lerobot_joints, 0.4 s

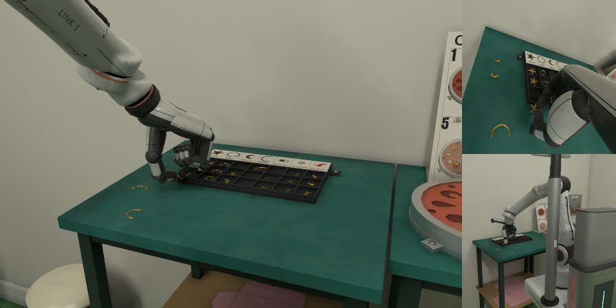R joints -25 3 120 -51 39 63, 580 173 868, 1 6 -100, 95 -31 -1, 0, tips 24 52 155, 26 79 157, 9 62 96, -14 59 85, -31 58 77. Torso joints 374. Base. Camera 16 -345 1198, 78 53 -34, 56 -83 -2
{"j1.pos": -24.7, "j2.pos": 2.6, "j3.pos": 119.9, "j4.pos": -50.9, "j5.pos": 39.4, "j6.pos": 63.5, "grip.pos": 0, "thumb_x.pos": 24.4, "thumb_y.pos": 52.1, "thumb_z.pos": 154.6, "index_x.pos": 25.9, "index_y.pos": 78.9, "index_z.pos": 156.6, "middle_x.pos": 9.5, "middle_y.pos": 62.0, "middle_z.pos": 95.6, "ring_x.pos": -14.1, "ring_y.pos": 59.0, "ring_z.pos": 85.2, "little_x.pos": -30.9, "little_y.pos": 57.6, "little_z.pos": 77.5, "t1.pos": 374.3, "forward.pos": 0.0, "left.pos": 0.0, "turn_left.pos": 0.0}

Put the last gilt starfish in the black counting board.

{"j1.pos": -21.3, "j2.pos": 7.1, "j3.pos": 114.8, "j4.pos": -46.2, "j5.pos": 34.8, "j6.pos": 55.7, "grip.pos": 0, "thumb_x.pos": 25.2, "thumb_y.pos": 54.2, "thumb_z.pos": 153.6, "index_x.pos": 26.0, "index_y.pos": 76.1, "index_z.pos": 155.2, "middle_x.pos": 9.4, "middle_y.pos": 62.1, "middle_z.pos": 95.9, "ring_x.pos": -14.2, "ring_y.pos": 59.3, "ring_z.pos": 85.0, "little_x.pos": -30.3, "little_y.pos": 57.5, "little_z.pos": 77.7, "t1.pos": 374.2, "forward.pos": 0.0, "left.pos": -0.1, "turn_left.pos": 0.0}
